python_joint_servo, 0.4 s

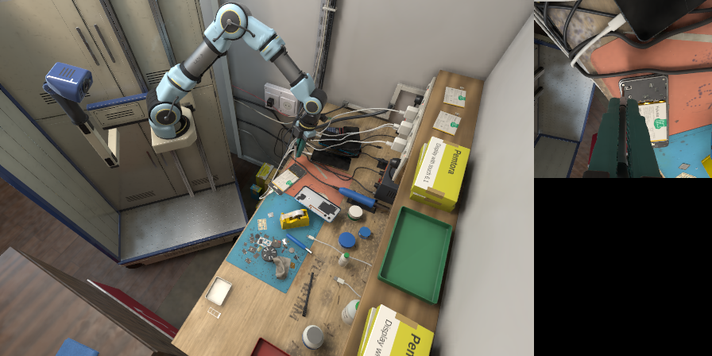R joints -3 44 -37 98 -161 -56 -53, 620 -359 75, -22 -5 -97, 21 -98 0, 7. Torso joints 589. Camera 317 -1052 970, 14 56 -82, 96 -28 -3
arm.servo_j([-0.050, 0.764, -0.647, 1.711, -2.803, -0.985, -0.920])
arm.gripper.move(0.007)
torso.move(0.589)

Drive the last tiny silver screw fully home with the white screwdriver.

arm.servo_j([-0.045, 0.779, -0.664, 1.707, -2.754, -0.996, -0.837])
arm.gripper.move(0.000)
